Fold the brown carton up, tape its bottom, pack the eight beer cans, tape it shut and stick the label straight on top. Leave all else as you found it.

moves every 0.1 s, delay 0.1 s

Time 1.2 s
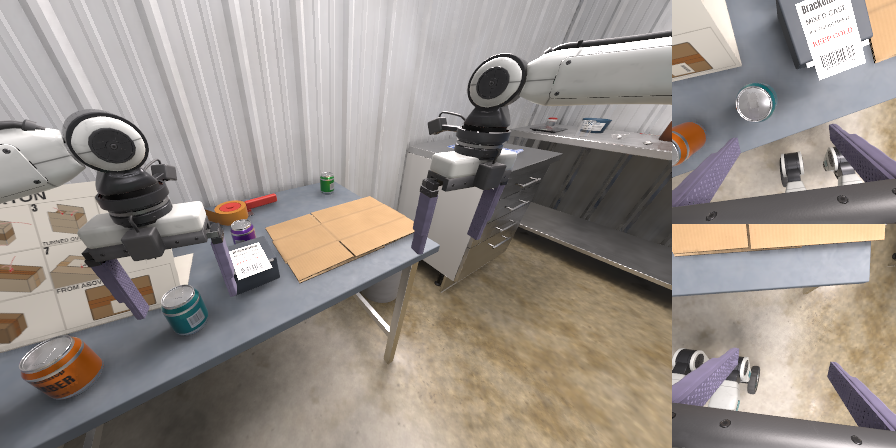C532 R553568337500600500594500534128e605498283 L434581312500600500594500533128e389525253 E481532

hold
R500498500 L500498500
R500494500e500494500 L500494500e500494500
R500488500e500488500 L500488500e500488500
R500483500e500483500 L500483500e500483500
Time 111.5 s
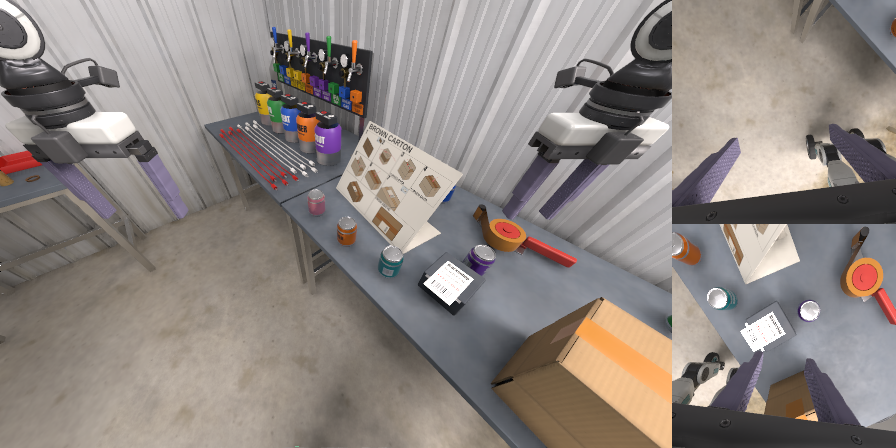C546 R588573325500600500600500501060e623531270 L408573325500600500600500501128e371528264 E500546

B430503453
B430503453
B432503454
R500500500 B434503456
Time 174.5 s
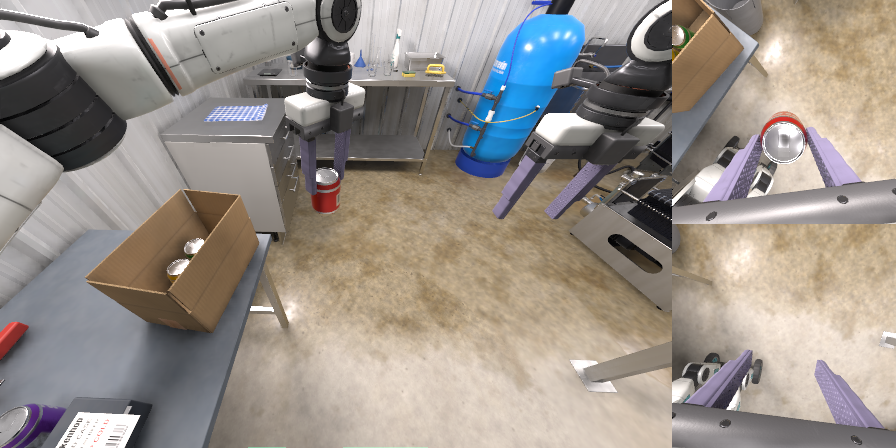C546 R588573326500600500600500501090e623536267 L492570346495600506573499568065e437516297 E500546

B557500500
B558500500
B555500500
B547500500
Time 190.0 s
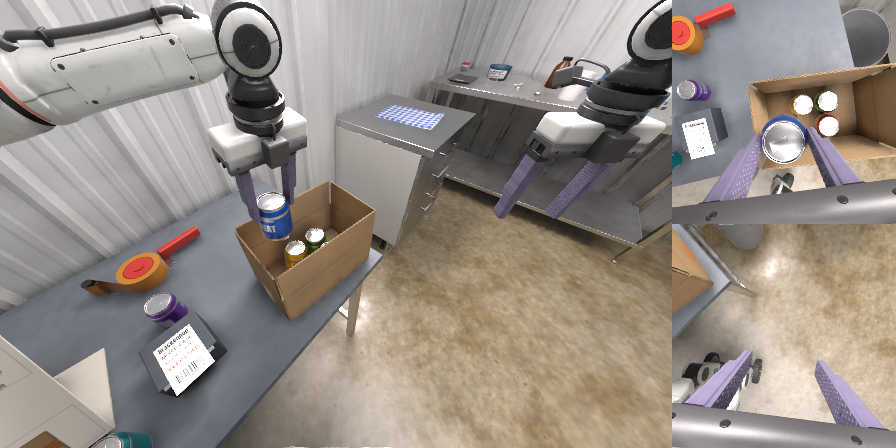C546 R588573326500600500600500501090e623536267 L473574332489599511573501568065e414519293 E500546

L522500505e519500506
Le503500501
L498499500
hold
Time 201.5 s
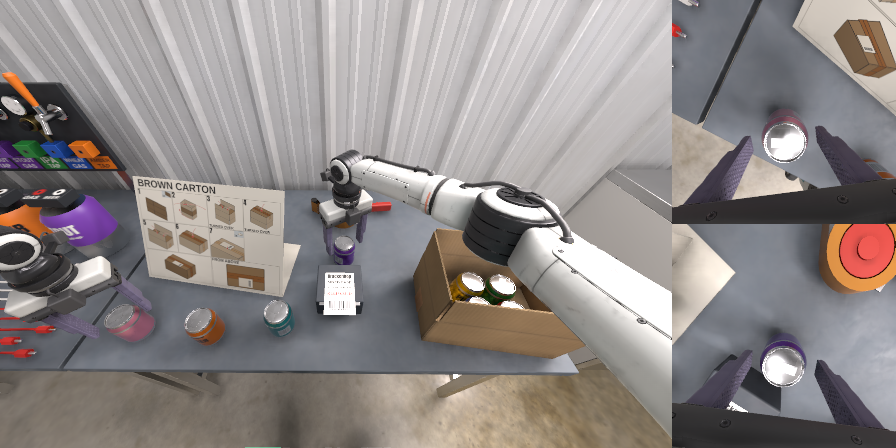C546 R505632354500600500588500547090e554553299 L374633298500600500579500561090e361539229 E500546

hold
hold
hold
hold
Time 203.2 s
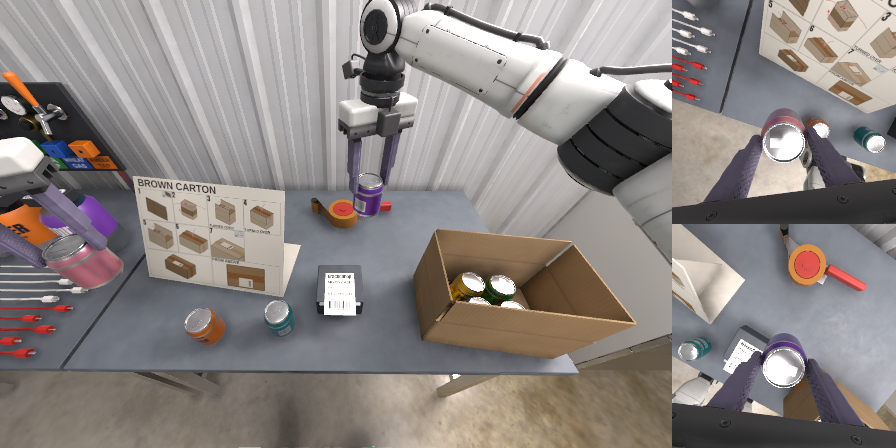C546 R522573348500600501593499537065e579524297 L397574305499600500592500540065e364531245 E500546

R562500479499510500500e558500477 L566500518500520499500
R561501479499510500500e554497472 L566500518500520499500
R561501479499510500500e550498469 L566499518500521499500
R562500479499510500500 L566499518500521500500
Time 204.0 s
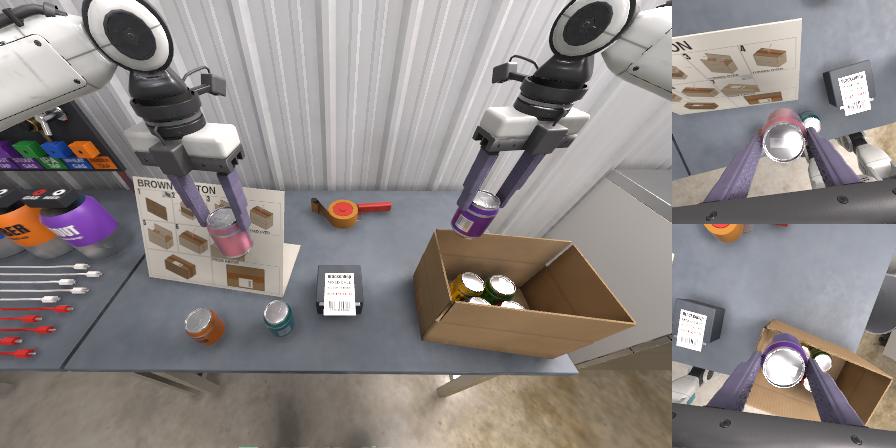C546 R576573330500600500600500508065e620527269 L455574321500600499598500479065e396525286 E500546

R535499487499506500500 L566499519501520499500e557493528
R511499496 L565498519502520499500e560493523
L564500519501521499500e563496518
L565499519501521499500e566496512
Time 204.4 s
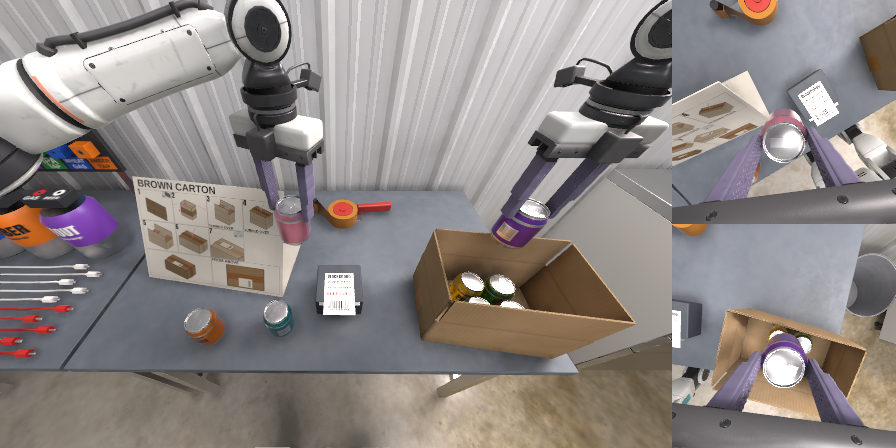C546 R588573325500600500600500501065e624528264 L483573329500600499587500450065e422522297 E500546

L566498519501520500500e571496505
L561498518502518500500e568496498
L537499511502512499500e542498497
L512499505e512498498
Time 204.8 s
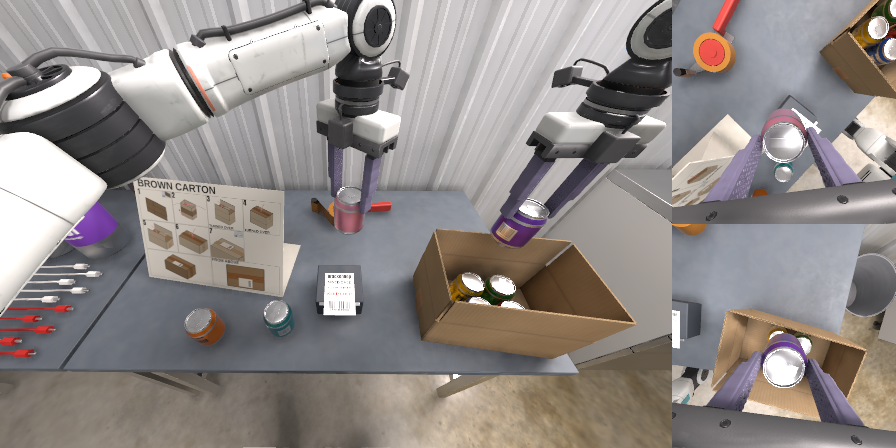C546 R588573326500600500600500501065e624528264 L511574337499600499568500427065e449521297 E500546

hold
hold
hold
hold
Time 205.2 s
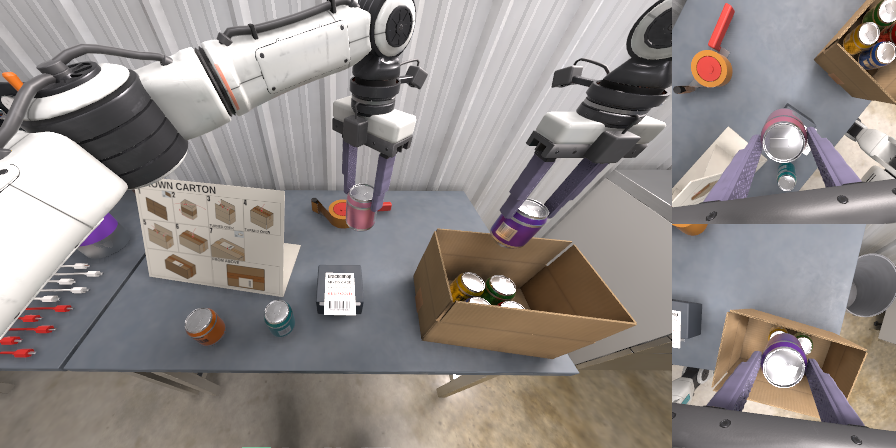C546 R588573326500600500600500501065e624528264 L511574337500600500568500427065e449521297 E500546

R500499499
hold
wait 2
B500500502
B500500510
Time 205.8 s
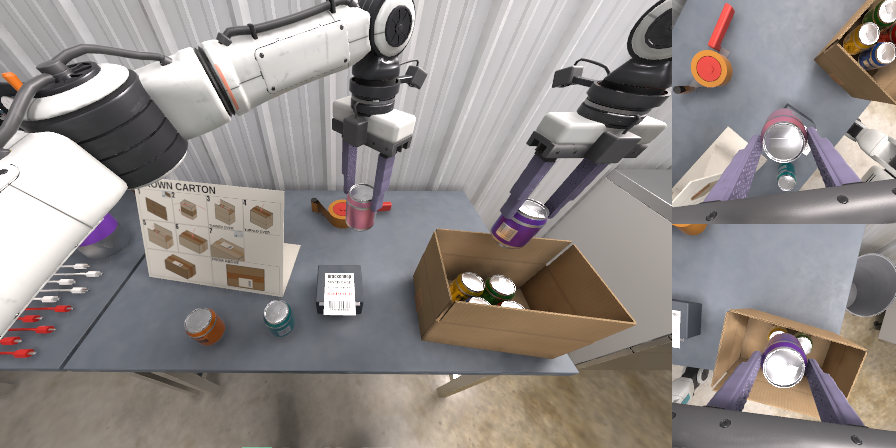C546 R588573325500600500600500501065e624528264 L511574337500600500568500427065e449521297 E500546

B500500522
L498499500 B500500533
B500500543
R499499500 B500500553
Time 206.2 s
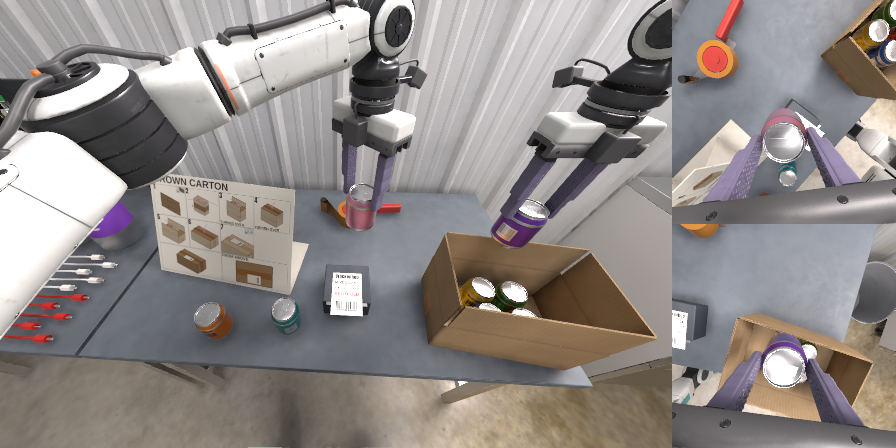C546 R588573325500600500600500501065e623528266 L511574337500600500568500427065e447521296 E500546

B500500561
R499499500 L499499500 B500500568
R499499500 B500500573
R499499500 B500500576
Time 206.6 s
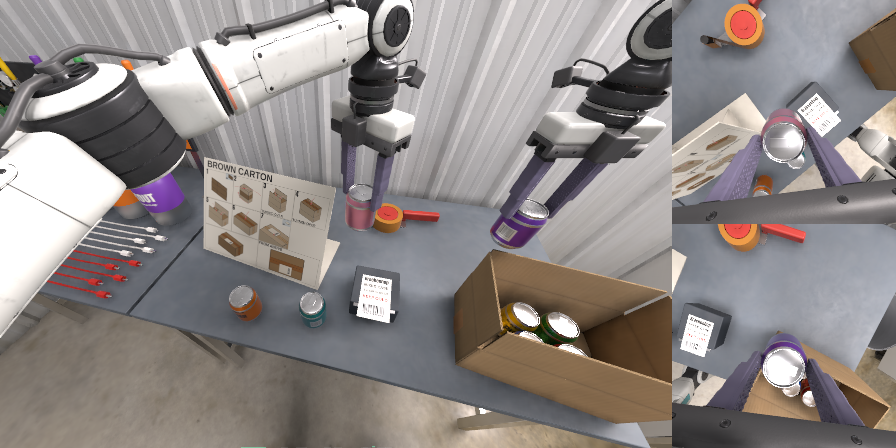C546 R588573326500600499600500501065e622528268 L511574337500600500568500427065e446521296 E500546

R499499500501500500500 B500500578
B500500578
B500500576
B500500573
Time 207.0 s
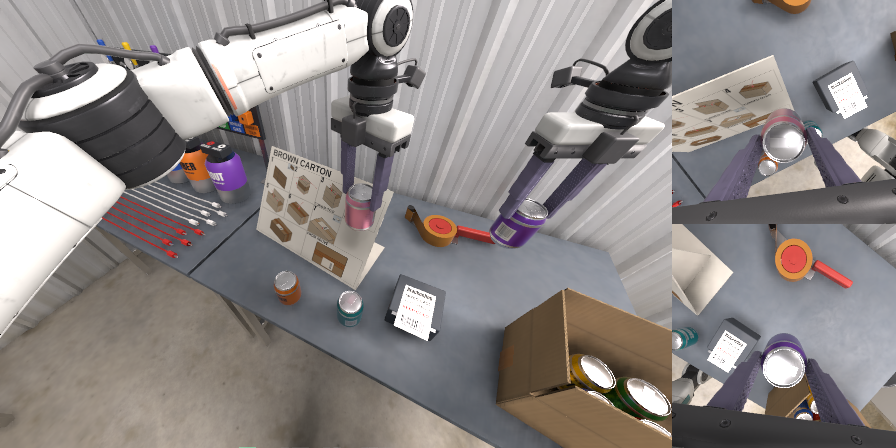C546 R587573326500600500600500501065e624528264 L511574337500600500568500427065e449521297 E500546

B500500568
B500500561
B500500553
R501499499 B500500544
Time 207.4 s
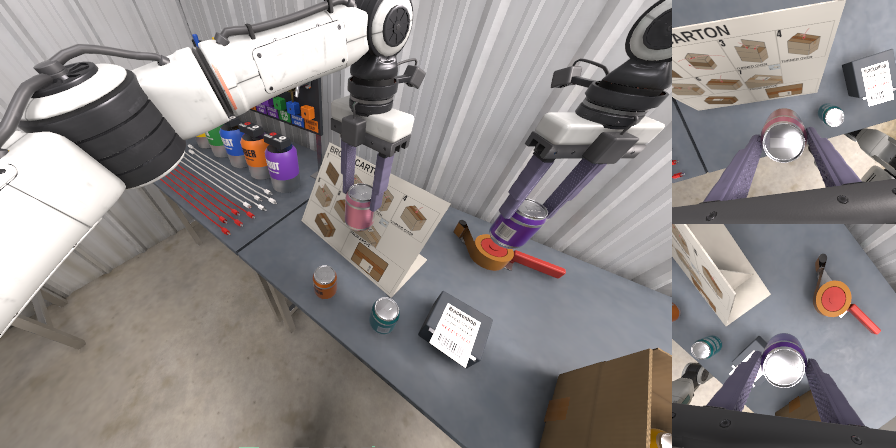C546 R587573326500600500600500501065e624528264 L511574337501600500568500427065e449521297 E500546

B500500534
R501499499 L501499499 B500500523
B500500512
R502499499 L502499499 B498500503
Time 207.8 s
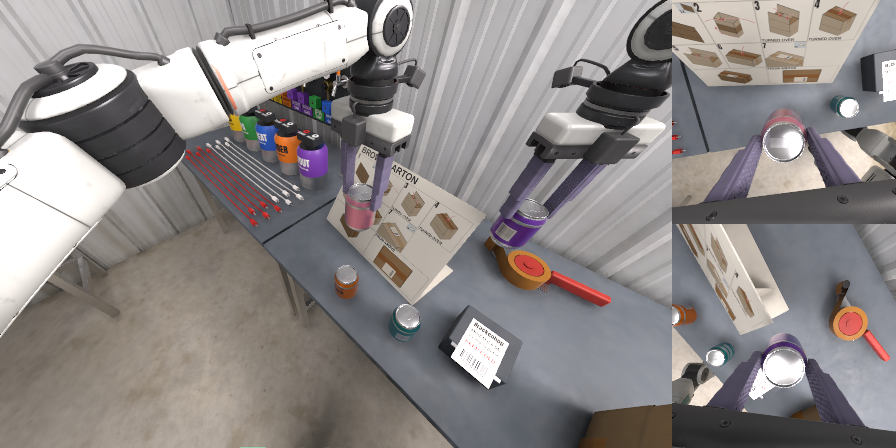C546 R588573326500600500600500501065e624528264 L511574337500600500568500427065e449521297 E500546

B492500499
B484500499
B475500500
B467500500
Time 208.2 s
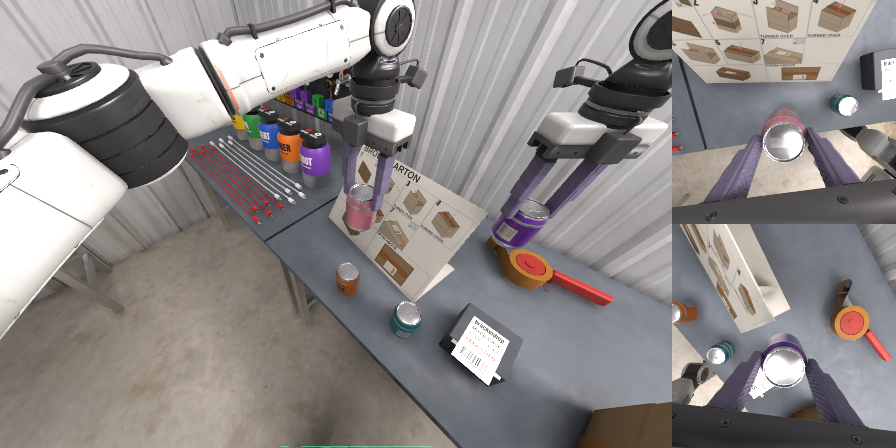C546 R588573325500600500600500501065e624528261 L511574337500600500568500427065e449521295 E500546

B460500500
L500498499 B454500500
B448500500
B443500500
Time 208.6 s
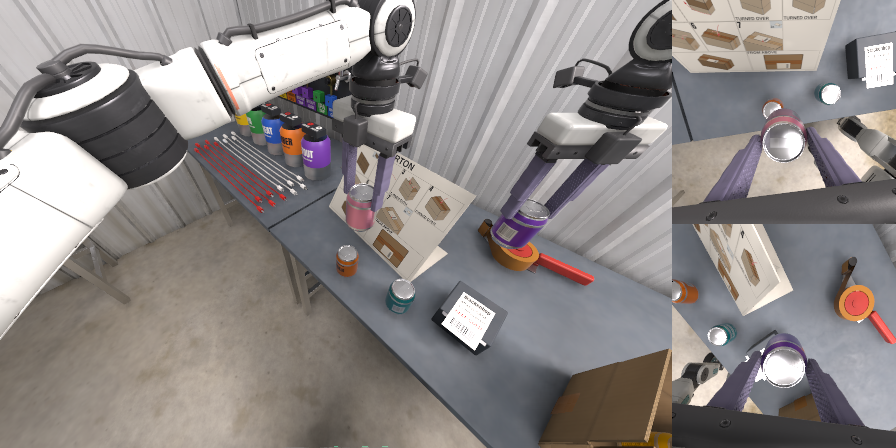C546 R588573325500600500600500501065e624528260 L511574337500600500568500427065e449521294 E500546

B438500500
B435500499
B432500499
B430500500
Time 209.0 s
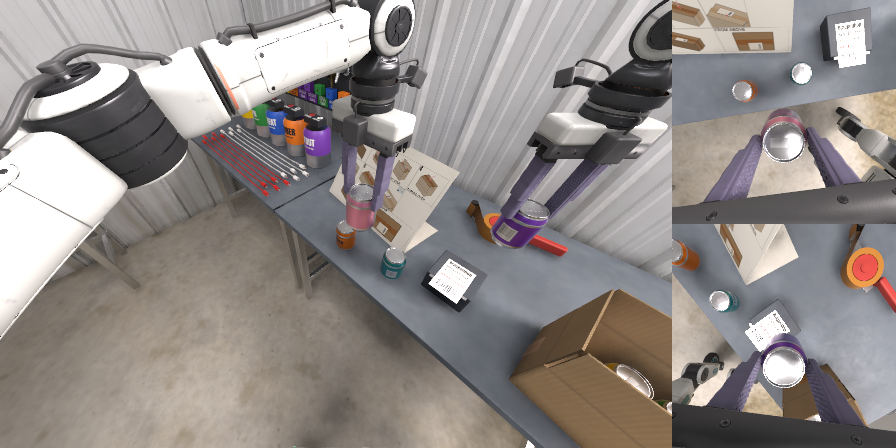C546 R588573325500600500600500501065e624528263 L511574337500600500568500427065e449521297 E500546

B429500500
B430500500
B431500499
B433500499
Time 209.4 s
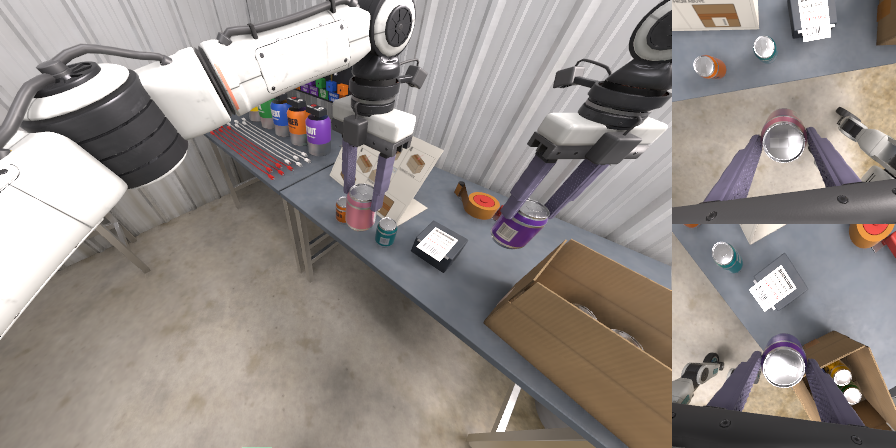C546 R588573325500600500600500501065e624528263 L511573337500600500568500427065e449521297 E500546

B436500500
B440500500
R499499500 B445500500
B450500500
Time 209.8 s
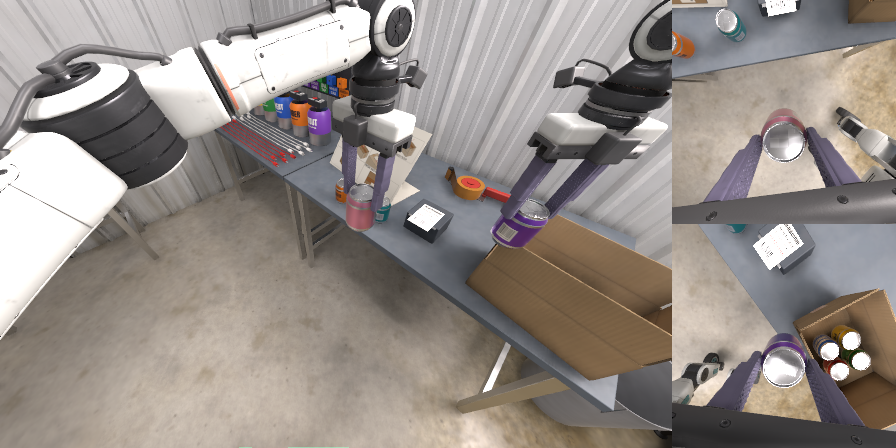C546 R588573325500600500600500501065e624528261 L511573337500600500568500427065e449521295 E500546

B456500500
B463500500
B471500500
B478500500
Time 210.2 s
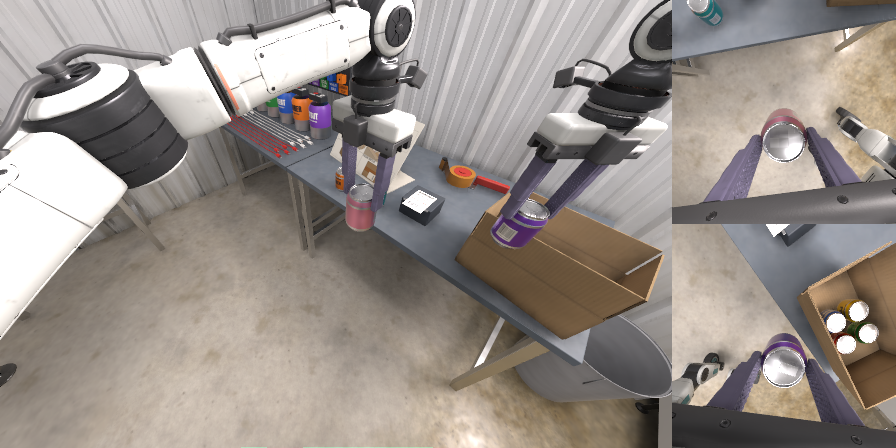C546 R588573325500600501600500501065e624528264 L511573337500600500568500427065e449521298 E500546

B486500499
hold
B501500496
B507500489
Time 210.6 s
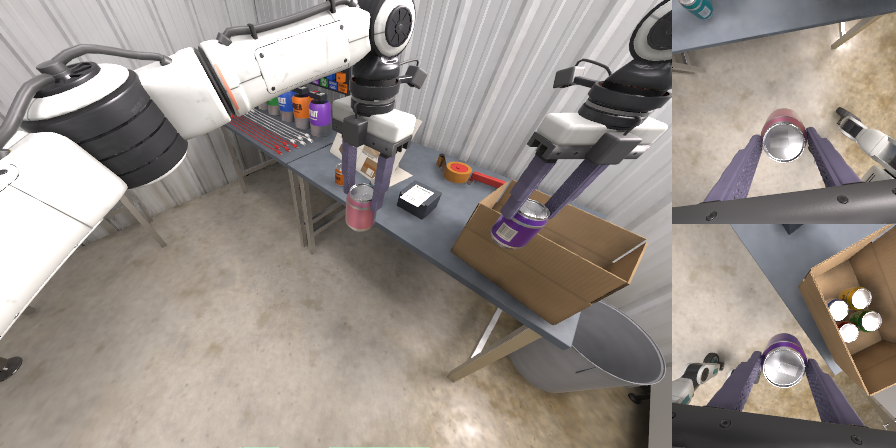C546 R588573325500600501600500501065e625528264 L511573337500600500568500427065e449521298 E500546

B512500479
R501499500 B516500469
B520499461
R501499499 L501499500 B525499453
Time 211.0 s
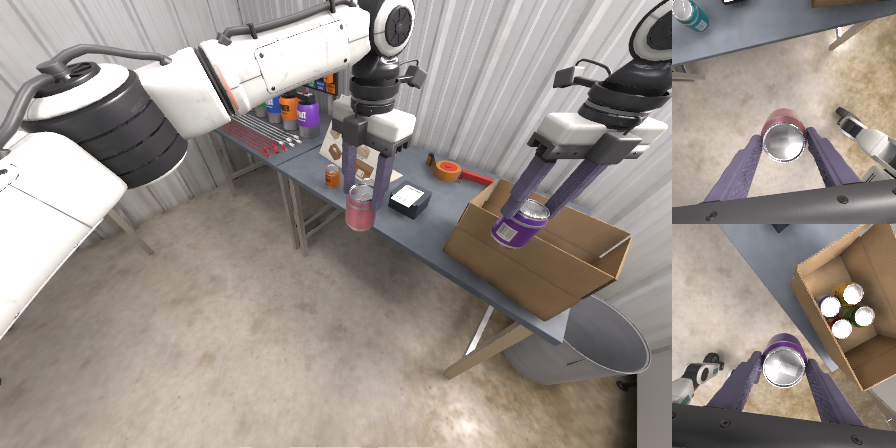C546 R588573325500600500600500501065e625528263 L511573337500600500568500427065e449521297 E500546

B529499446
R501500500 B533498439
B536497434
B538497429
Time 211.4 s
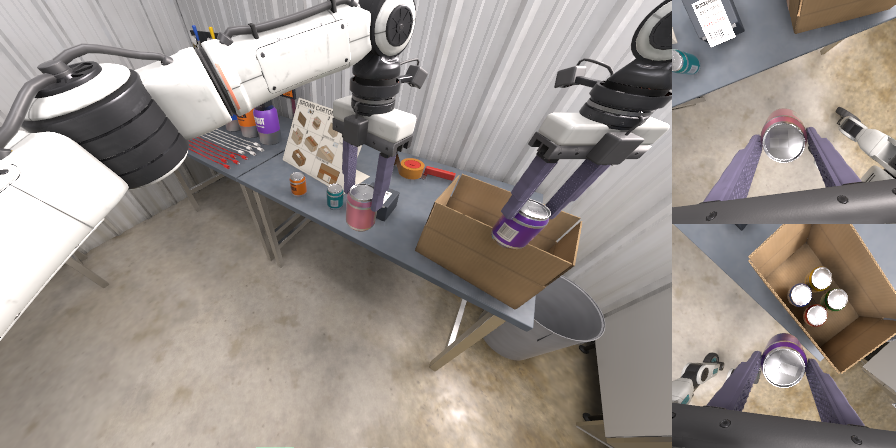C546 R588573325500600500600500501065e626528262 L511573337500600500568500427065e452521301 E500546

L501500500 B540497425
R500499499 L501499499 B541497421
B543497419
R501499499 B543497419
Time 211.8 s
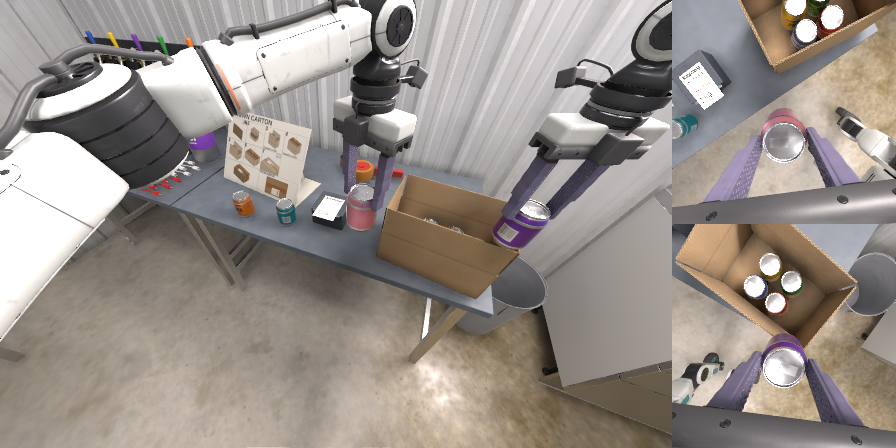C546 R588573325500600500600500501065e626528261 L512574337500600500568500427065e453521301 E500546

B543497420
B542497421
B541497423
B539497427
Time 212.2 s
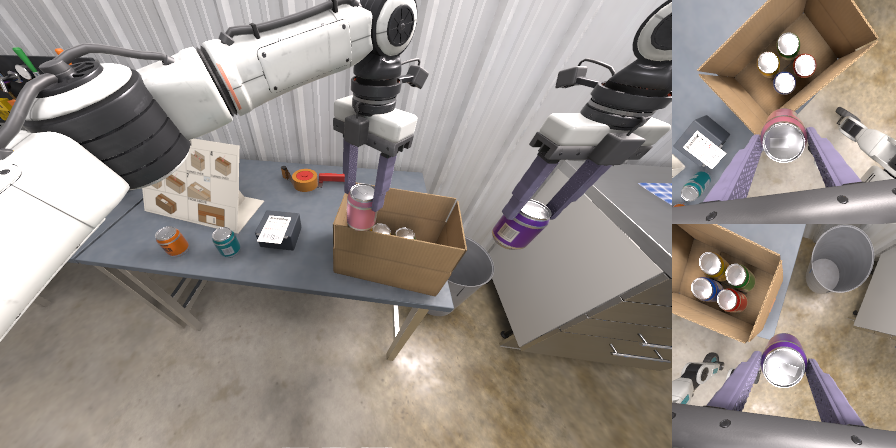C546 R588573325500600500600500501065e625528263 L512573337500600500568500427065e450521297 E500546

B537498431
B534498436
L499499500500500500500 B531498443
R499499500 B527499450
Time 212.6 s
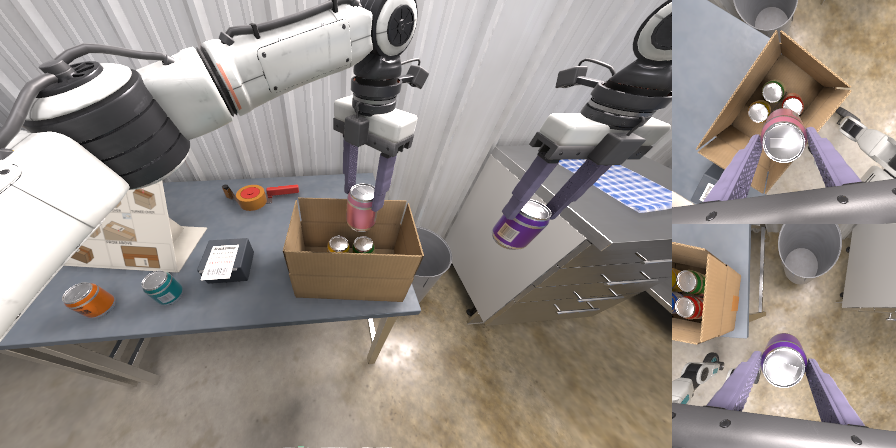C546 R588573325500600500600500501065e625528263 L512573337500600500568500427065e450521297 E500546

B523499457
B518499465
B513500474
L499498499 B509500484
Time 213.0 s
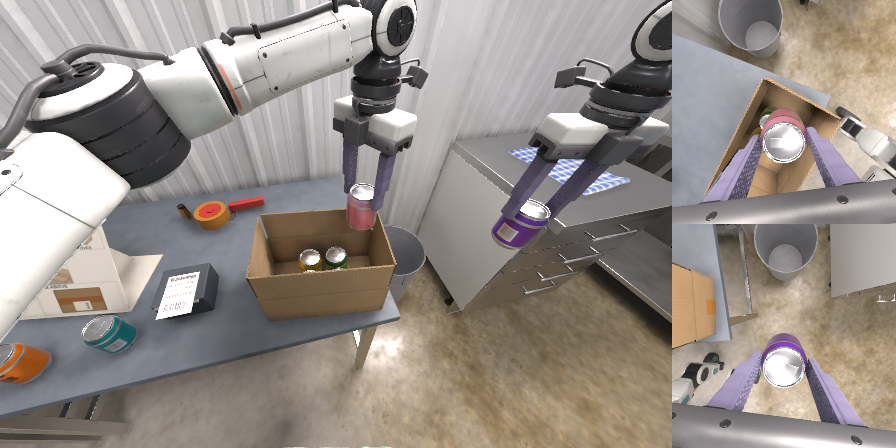C546 R588573325500600500600500501065e625528262 L511574337500600500568500427065e450521298 E500546

R498498500 B504500493
hold
L499499499
hold
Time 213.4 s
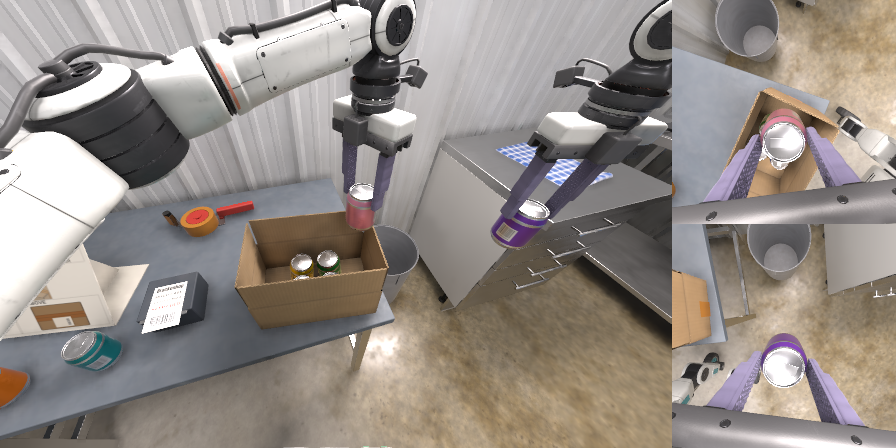C546 R588573325500600500600500501065e624528263 L511573337500600500568500427065e449521297 E500546

hold
hold
hold
hold
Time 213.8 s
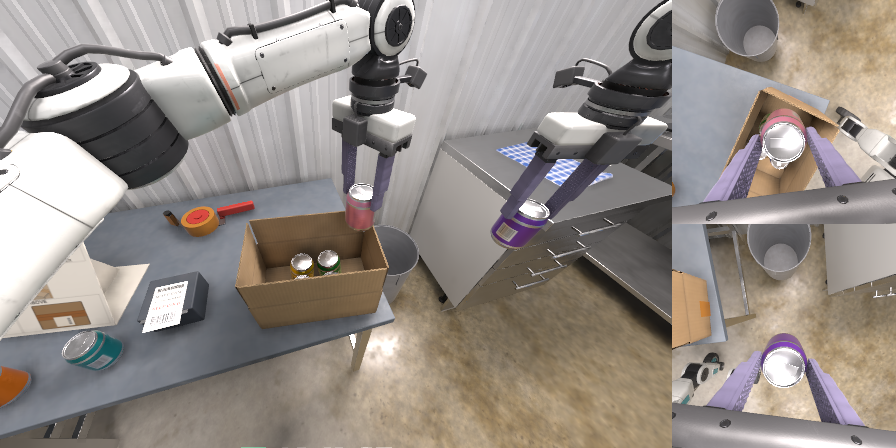C546 R588573325500600500600500501065e624528263 L511573337500600500568500427065e449521297 E500546

L493515504
L488533508500499500500
L490546506
L497550502
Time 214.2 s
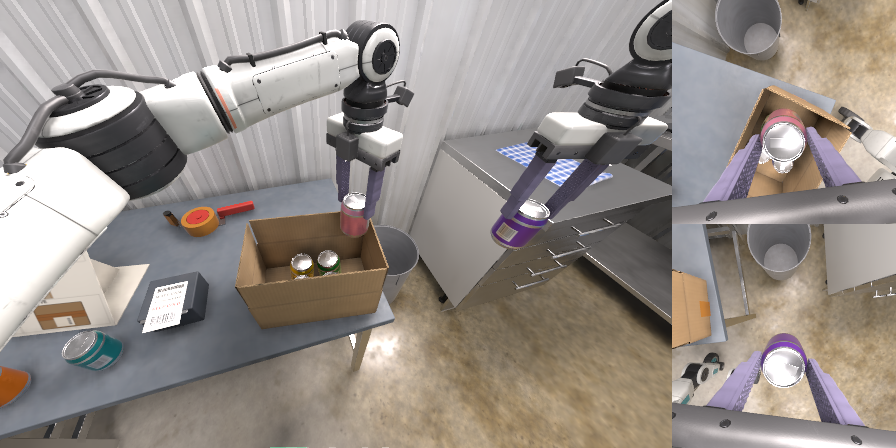C546 R588573325500600500600500501065e625528263 L508586339500600500569500427065e445528299 E500546

L500549500e496525502
L502544501e500520501
L502538502e504519500
L502534503e504517499
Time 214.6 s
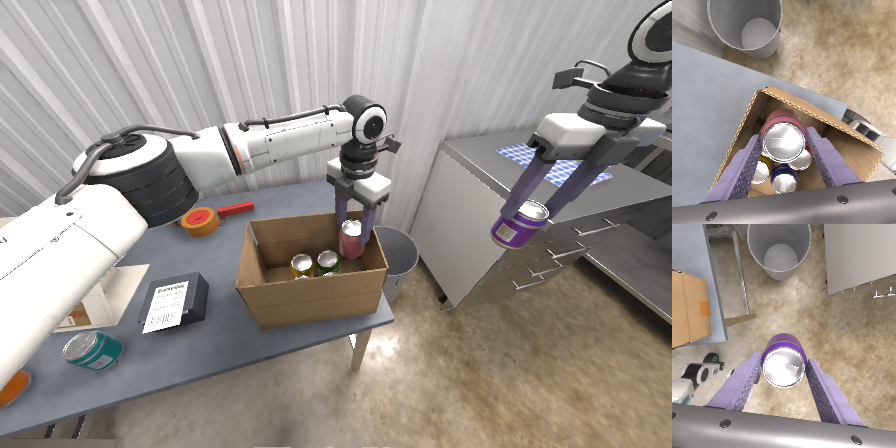C546 R588573325500600500600500501065e624528263 L508608340500600500569500427065e445538299 E500546

L503532504
L503531504
L502528502
L501525501
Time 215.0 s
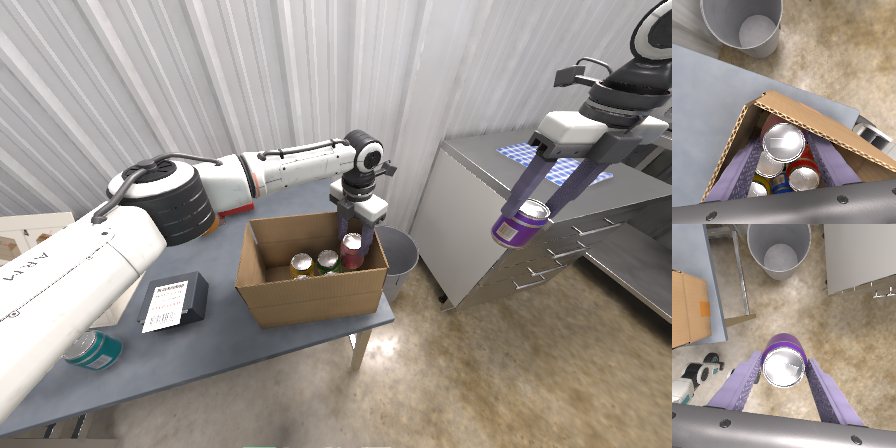C546 R588573325500600500600500501065e624528263 L509620341500600500569500427065e448545298 E500546

L500523501
L500520500
L500512500
hold
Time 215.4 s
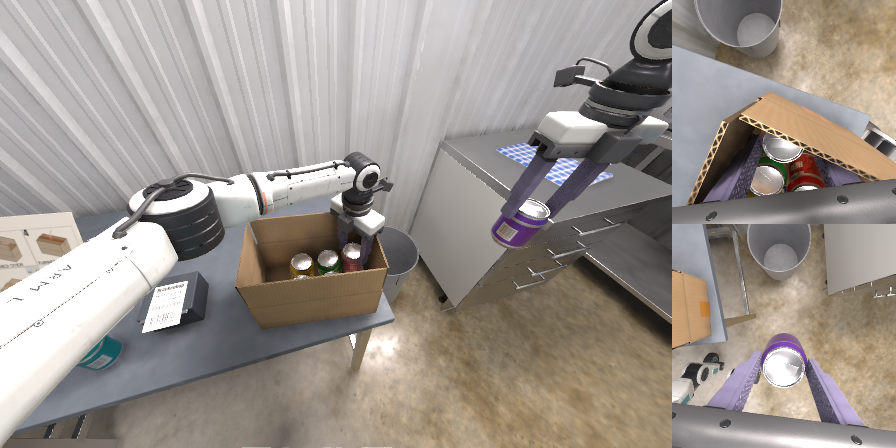C546 R588573325500600500600500501065e624528263 L509629342500600500569500427065e449550297 E500546

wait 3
L500499499
hold
hold
L499500499500500500510
L499500499500500500507
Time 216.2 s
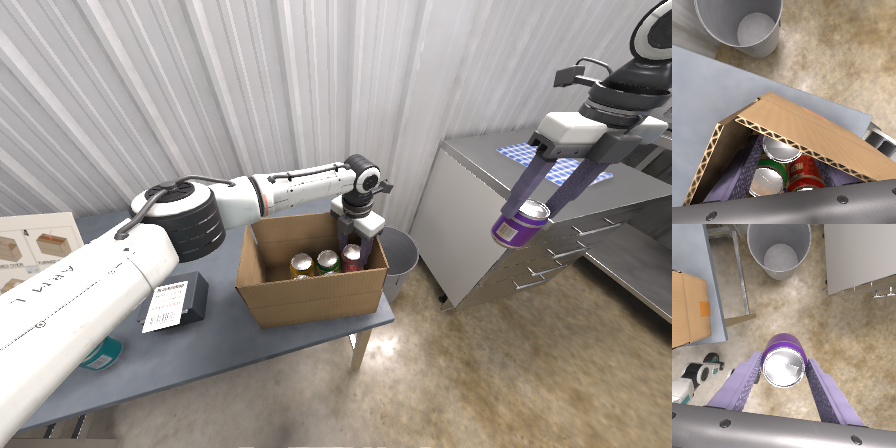C546 R588573325500600500600500501065e624528263 L509629342500600500569500427065e449550298 E500546

hold
L500499500
hold
hold
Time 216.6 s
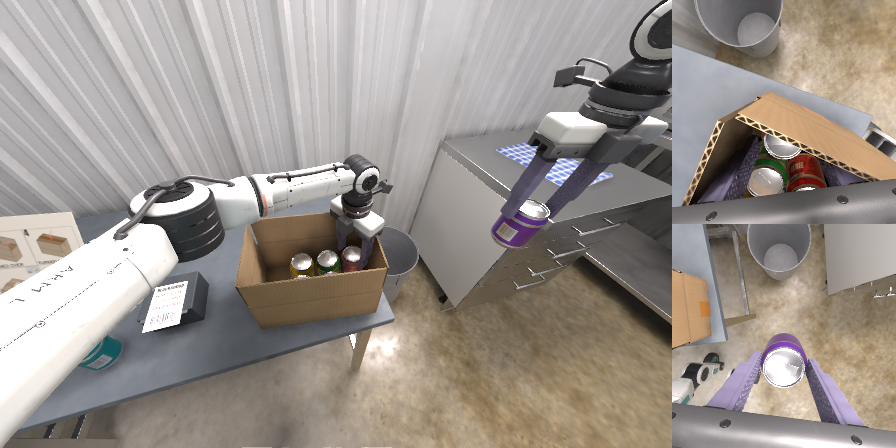C546 R588573325500600500600500501065e624528264 L509629342500600500569500427072e449550298 E500546

R496499500500498500500 L500495499
R475499499500490500500 L500472499e496484503
R451499499500481500500 L500446500e493470504
R440499499500476500500 L499434501e496463504
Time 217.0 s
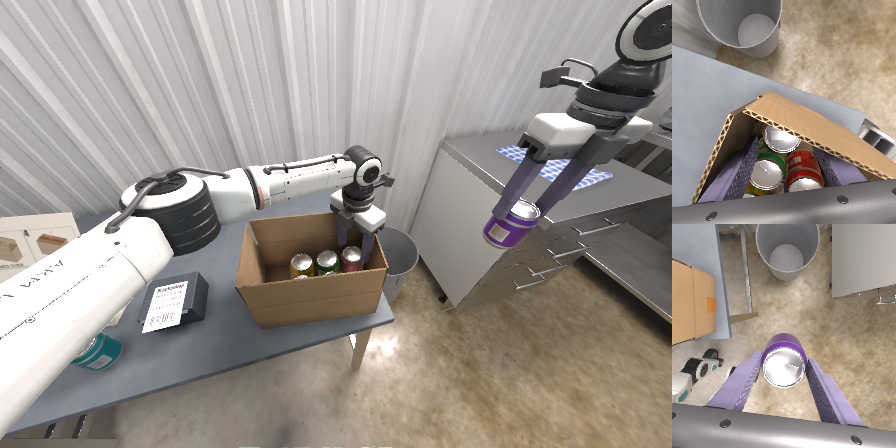C546 R577573325500600500599500516065e621527268 L509617342500600500569500427072e447544299 E500546

R439499499500475500500 L497435499
R441499498500476500500 L488441495499496500500
R441499498500476501500 L475451490499492500500
R440498498500476501500e466494528 L457472483500487500500
